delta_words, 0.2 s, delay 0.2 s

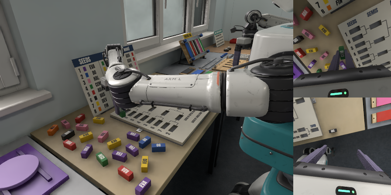R 504 313 966, 0 100 0, 84 0 54, 128. L -132 407 724, -1 100 0, 80 1 60, 20. Base. Camera 488, -2 43 90, 100 4 0

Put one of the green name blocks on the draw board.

R right 0 L right 56 away 19 cw 39 close 20
